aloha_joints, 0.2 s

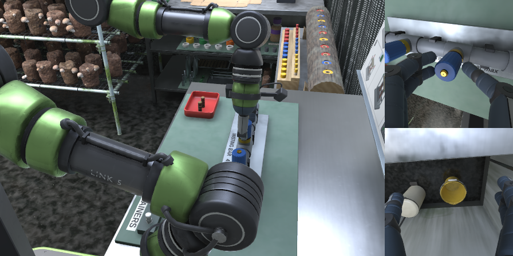R joints 5 44 32 -3 -116 -5, 625 -271 88, 0 0 -100, 100 0 0, 126, tips 0 -75 146, 12 74 147, -12 74 147. L joints -6 38 51 22 -87 93, 683 160 117, 1 31 -95, -4 -95 -31, 36, tips 0 27 146, 12 -26 147, -12 -26 147. Torso joints 829. Base. Camera 728 -549 617, -20 79 -58, 98 21 -4
[-0.106, 0.664, 0.884, 0.378, -1.525, 1.622, 0.29, 0.000, 0.027, 0.146, 0.012, -0.026, 0.147, -0.012, -0.026, 0.147, 0.081, 0.776, 0.558, -0.058, -2.029, -0.088, 1.00, 0.000, -0.075, 0.146, 0.012, 0.074, 0.147, -0.012, 0.074, 0.147, 0.829, 0.000, 0.000, 0.000]

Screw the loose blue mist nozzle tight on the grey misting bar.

[-0.104, 0.675, 0.864, 0.306, -1.309, 2.195, 0.22, 0.000, 0.022, 0.146, 0.012, -0.021, 0.147, -0.012, -0.022, 0.147, 0.081, 0.776, 0.558, -0.058, -2.029, -0.088, 1.00, 0.000, -0.075, 0.146, 0.012, 0.074, 0.147, -0.012, 0.074, 0.147, 0.829, 0.000, 0.000, 0.000]
